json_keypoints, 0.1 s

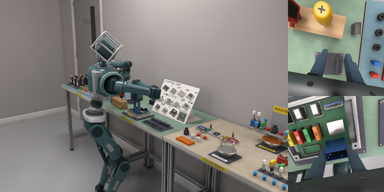R 277 -71 78, 0 0 -100, 31 -95 0, 43. L 267 324 168, -25 -3 -97, -16 99 1, 36. Base. Camera -421 -2356 880, 30 91 -28, 95 -32 0
{"right": {"points": [277.0, -70.8, 197.5, 267.2, -41.0, 77.5, 286.8, -100.8, 77.5]}, "left": {"points": [296.8, 327.8, 284.6, 262.4, 351.5, 168.7, 271.3, 296.4, 168.2]}, "base": [0.0, 0.0, 0.000]}

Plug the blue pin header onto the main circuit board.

{"right": {"points": [277.0, -70.6, 197.5, 265.2, -33.3, 77.6, 289.4, -107.4, 77.5]}, "left": {"points": [297.0, 327.6, 284.5, 262.6, 351.3, 168.6, 271.4, 296.2, 168.2]}, "base": [-0.1, 0.1, 0.000]}
